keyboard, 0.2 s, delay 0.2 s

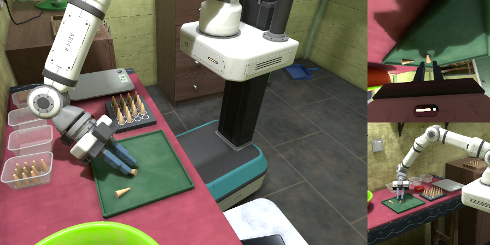R -113 473 428, 74 64 -22, 29 -1 96, 19. Base. Camera 506, 2 62 78, 100 -4 0

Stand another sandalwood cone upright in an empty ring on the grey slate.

> f3
